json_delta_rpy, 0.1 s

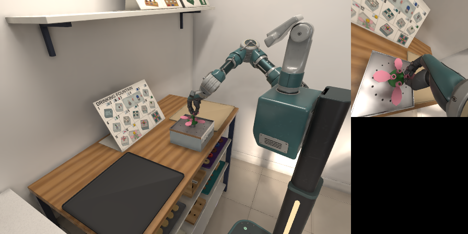R 486 1 1046, 2 -6 -100, 99 -16 3, 8, tips 15 34 124, 24 56 126, 6 59 125, -10 41 60, -22 40 55. Base. Camera -127 785 1565, 61 -63 -48, -73 -68 -3

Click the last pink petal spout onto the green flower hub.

{"arm": {"position": {"x": -0.1, "y": -0.3, "z": -3.7}, "rotation": {"roll": 0.0, "pitch": 0.0, "yaw": -0.2}, "grip": 0.00}}
